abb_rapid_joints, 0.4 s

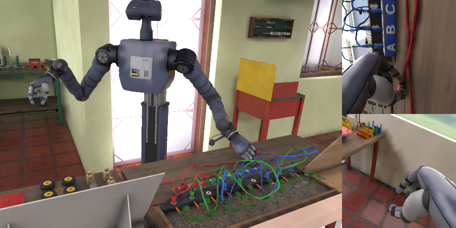R joints -11 37 32 140 30 -89 51, 419 -415 213, 36 16 -92, 74 -65 17, 15, tips 15 25 124, 15 68 126, 6 43 74, -10 40 66, -21 39 59. L joints -42 23 32 115 -16 -46 9, 254 616 11, -13 72 -68, -96 -26 -8, 8, tips 11 -31 124, 15 -65 126, 6 -44 74, -10 -40 66, -21 -39 60. Torso joints 719. Base. Camera 1451 557 611, -91 -26 -32, -29 96 4
T_ROB_R: MoveAbsJ [-11.3,36.6,31.9,139.8,30.5,-88.6,50.9], vmax, fine, tool0;
T_ROB_R: g_MoveTo 15.4;
T_ROB_R: Set_thumb [15.3,25.4,124.3];
T_ROB_R: Set_index [15.4,68.3,125.7];
T_ROB_R: Set_middle [6.4,43.3,74.0];
T_ROB_R: Set_ring [-10.1,40.5,65.7];
T_ROB_R: Set_little [-21.1,39.4,59.1];
T_ROB_L: MoveAbsJ [-41.8,23.1,31.8,115.3,-15.7,-46.3,8.7], vmax, fine, tool0;
T_ROB_L: g_MoveTo 8.0;
T_ROB_L: Set_thumb [10.9,-31.4,124.3];
T_ROB_L: Set_index [14.8,-64.9,126.4];
T_ROB_L: Set_middle [6.0,-43.7,73.9];
T_ROB_L: Set_ring [-9.8,-40.1,66.0];
T_ROB_L: Set_little [-21.4,-38.8,59.7];
Set_torso [719.2];
Set_base [0.0,0.0,0.0];

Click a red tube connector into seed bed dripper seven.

T_ROB_R: MoveAbsJ [-11.0,36.8,31.6,140.0,30.3,-88.9,51.2], vmax, fine, tool0;
T_ROB_R: g_MoveTo 14.9;
T_ROB_R: Set_thumb [14.9,25.4,124.0];
T_ROB_R: Set_index [15.3,68.0,125.6];
T_ROB_R: Set_middle [6.4,43.4,74.1];
T_ROB_R: Set_ring [-9.8,40.8,65.0];
T_ROB_R: Set_little [-20.7,39.5,59.2];
T_ROB_L: MoveAbsJ [-41.7,23.2,31.7,114.3,-15.4,-45.9,8.8], vmax, fine, tool0;
T_ROB_L: g_MoveTo 0.0;
T_ROB_L: Set_thumb [15.0,-38.3,124.4];
T_ROB_L: Set_index [16.9,-53.4,125.8];
T_ROB_L: Set_middle [5.8,-44.0,73.5];
T_ROB_L: Set_ring [-9.8,-40.3,65.9];
T_ROB_L: Set_little [-21.2,-38.8,59.8];
